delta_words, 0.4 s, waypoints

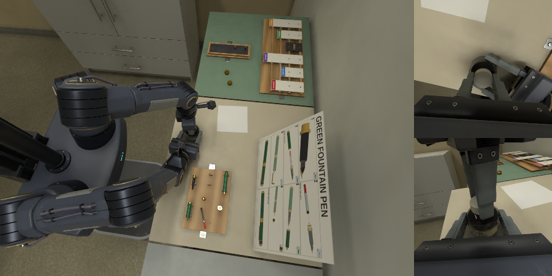R -97 867 418, 27 32 91, 96 0 -29, 61. L -96 830 420, 0 100 0, 5 0 -100, 35. Base. Camera 895, -4 91 41, 100 4 0

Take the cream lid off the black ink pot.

R left 1 tipaway 0 close 8 L up 4 away 1 ccw 21 close 6 B500500500
